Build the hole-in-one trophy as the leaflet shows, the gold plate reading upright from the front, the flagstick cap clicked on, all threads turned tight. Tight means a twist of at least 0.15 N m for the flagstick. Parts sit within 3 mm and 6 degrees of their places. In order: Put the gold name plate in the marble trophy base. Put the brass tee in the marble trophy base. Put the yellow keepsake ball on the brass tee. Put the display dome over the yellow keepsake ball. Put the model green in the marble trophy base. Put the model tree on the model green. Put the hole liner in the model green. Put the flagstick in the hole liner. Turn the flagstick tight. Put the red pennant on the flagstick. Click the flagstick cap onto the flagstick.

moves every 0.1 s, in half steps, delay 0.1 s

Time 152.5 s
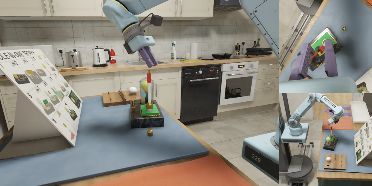C515 R510515383551584482467500406027e559459364

R510502483500432493500
R510502483500432493500
R510502483500432493500
R506502485501432492500
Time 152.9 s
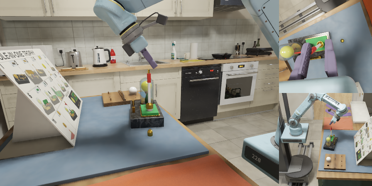C515 R512516380557582510517499401027e561458360

R505500484502432493500
R505502484504434495500
R505502484504432495500
R502504483506434495500
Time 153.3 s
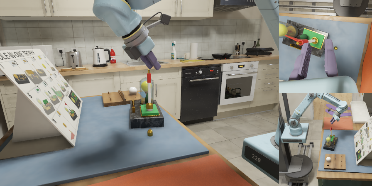C515 R513516376548578539564500423027e567455355

R501508482506432495500
R501510482505432496500
R500512483506432498500
R500516480506432498500
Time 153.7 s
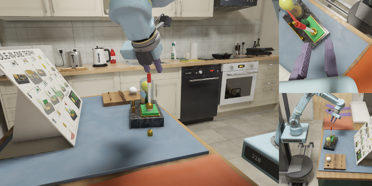C515 R513519373524575562593500464027e576450352

R499522478507432500500
R499528478507432500500
R499538478506434501500
R497550477507436502500
